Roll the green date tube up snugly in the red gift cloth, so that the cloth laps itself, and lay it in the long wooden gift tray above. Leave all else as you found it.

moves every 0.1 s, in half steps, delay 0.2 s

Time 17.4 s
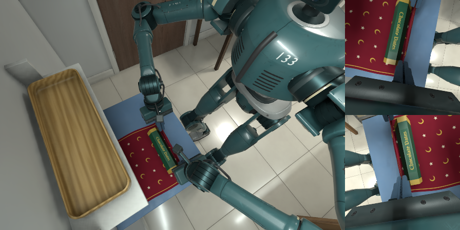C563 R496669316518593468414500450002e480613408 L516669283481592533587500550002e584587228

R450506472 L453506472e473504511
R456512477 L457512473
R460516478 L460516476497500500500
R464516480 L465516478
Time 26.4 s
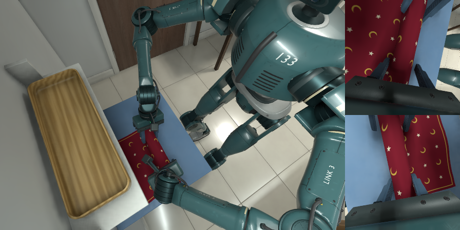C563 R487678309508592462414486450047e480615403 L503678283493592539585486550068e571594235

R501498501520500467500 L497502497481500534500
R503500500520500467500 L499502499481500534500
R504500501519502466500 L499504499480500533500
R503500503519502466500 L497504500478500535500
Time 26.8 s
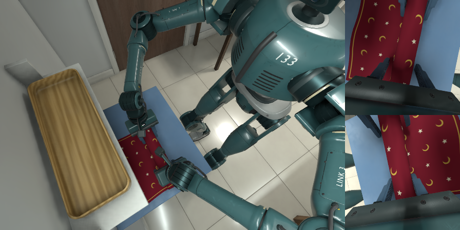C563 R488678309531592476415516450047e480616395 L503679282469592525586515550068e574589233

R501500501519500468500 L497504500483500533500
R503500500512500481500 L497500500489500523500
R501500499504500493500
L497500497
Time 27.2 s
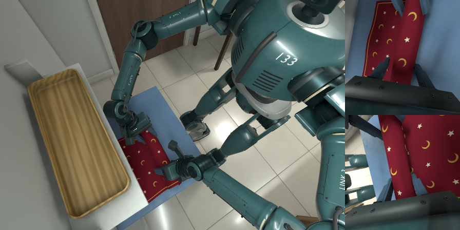C563 R488678309553584488422543455047e482617386 L503679283448584514579542546068e579594231

R499500501500500500520 L499500499500500500472
hold
hold
hold
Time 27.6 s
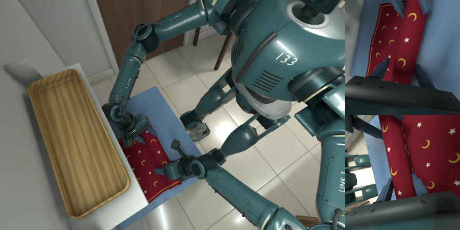C563 R488678309554584488422544455062e482617386 L502679282447584513578542546058e579595230

hold
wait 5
R499502499
hold
hold
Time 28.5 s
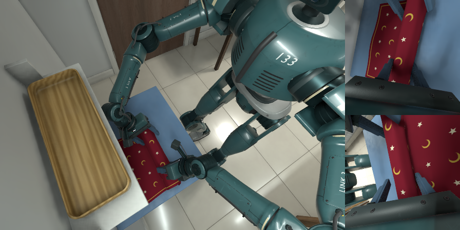C563 R488678309553584488422543455066e482617386 L502679282447584513578542546048e579594230

hold
R500502500492500514500 L500500500508500486500
R499500499484500529500 L503498500516500471500e471458511
R496498499480500533500 L503498500519500466500e473468511
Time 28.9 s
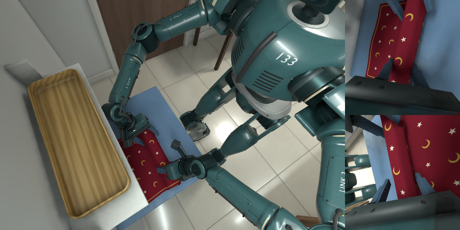C563 R488678309547587485419536453067e482617388 L502679282453587516581535547048e578593231

R497498497478498535500 L503496503520500464500
R499500499478498535500 L503496503520500464500
R499500499480500533500 L503496503520500464500
R499502499480500533500 L503498503522500465500
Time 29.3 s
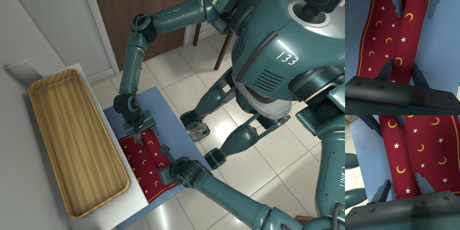C563 R488678309527592473414510450067e480615398 L503679282473592527586510550048e573588233

R497502497481500534500 L503500503522500465500
R499502499481500534500 L503500503520500467500
R499502499480500533500 L503500503520500467500
R500504500480500533500 L503500503519500466500
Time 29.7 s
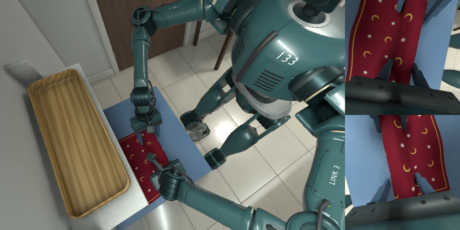C563 R487678308503591459415481451067e480614405 L503678283497591542585480549048e568594236

R499504499481500532500 L503500503517500467500
R499502499488498522500 L501498501511500480500
L501500499504500493500
hold
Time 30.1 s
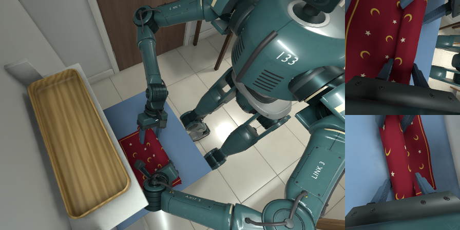C563 R487678308485584448422457454067e482618410 L504678283516583553578456545048e562600241

R497506500500502500473 L499502499500500500519
hold
R496506499500500500500 L500500500
R497502497
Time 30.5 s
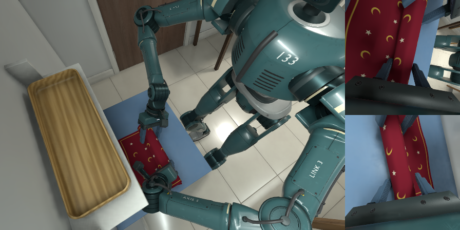C563 R487679308484584448422457455052e482618410 L504678283517583553578456545066e562600242

hold
hold
R501502501503500497500 L499500499499500504500
R501502501511500486500 L499500499492500514500
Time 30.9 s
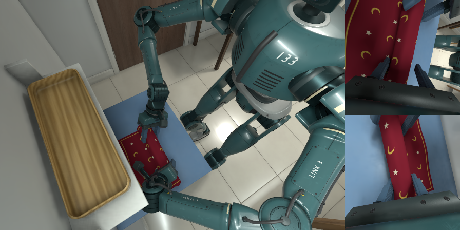C563 R487679308484584448422457455047e482618410 L504678283516583553578456545067e562600242

R501500501518500473490 L499500499484500526500
R501498501520500467500 L499500499480500533500
R503498503520500464500 L499500499480500536500
R503500503520500464500 L497500500481500534500
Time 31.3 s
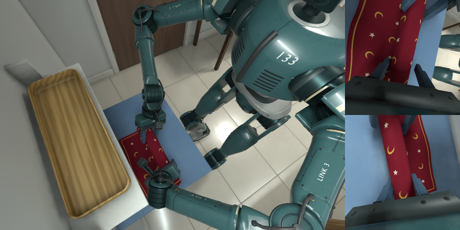C563 R487678308498590456416474451047e480615406 L503678283502590544583474549067e567596237

R503500503522500465500 L497500500481500534500
R504500501522500465500 L497502497480500533500
R503500500520500464500 L497502497480500533500
R501500501520500464500 L499502499480500533500e515490490
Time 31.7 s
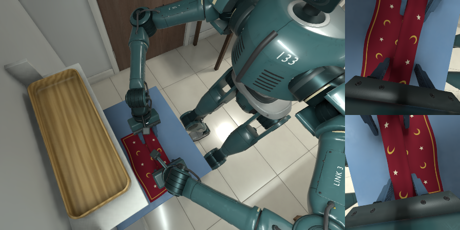C563 R488678309525593472414508450047e480614399 L503679283475593529586507550067e572590234

R503500503520500467500 L499504499480502533500
R504502501520500467500 L497506500480502536500
R503502500519500468500 L497504500481500534500
R503500500511500480500 L496500499488498522500
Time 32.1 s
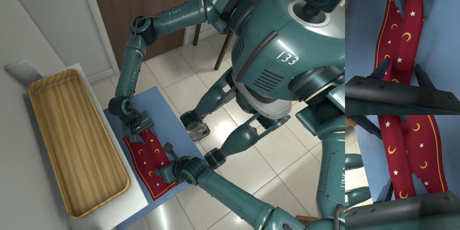C563 R488678309549586485420537453047e481615390 L503680283453587516581536546067e576591232

hold
R499500501500500500500
R497500500500500500520 L500500500500500500472
hold
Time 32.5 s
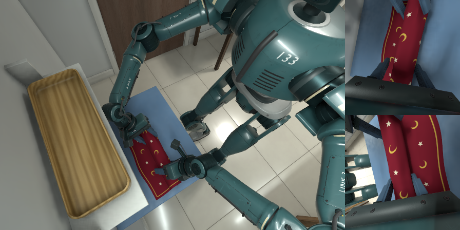C563 R488678309554584488422543455047e482616386 L502679283447584512578542546067e579595231

hold
hold
L499502499
hold
